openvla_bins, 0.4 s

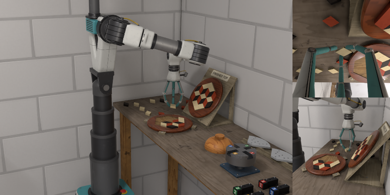R 157 39 2317, 0 95 31, -9 31 -95, 34, tips 0 -23 199, 21 12 200, -20 11 200. Base. Camera 1596, 0 -95 -30

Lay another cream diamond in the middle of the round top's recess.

109 146 67 128 127 127 27 128 128 128 128 128 128 129 128 127 128 128 128
